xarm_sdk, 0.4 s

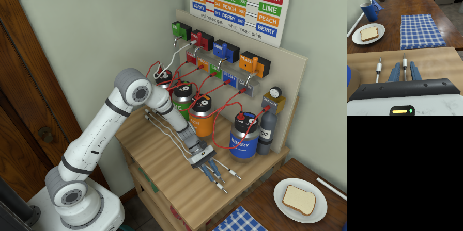R 470 -344 51, -24 -75 -62, -95 30 0, 26. Base. Camera -83 -614 966, 57 47 -67, 56 -82 -9
arm.set_servo_cartesian([469.8, -344.1, 50.8, 179.5, -51.5, -107.2])
arm.set_gripper_position(204)
base.move(0.0, 0.0, 0.0)

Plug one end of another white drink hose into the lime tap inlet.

arm.set_servo_cartesian([466.8, -354.4, 43.3, 179.8, -52.5, -107.9])
base.move(0.1, 0.0, 0.0)
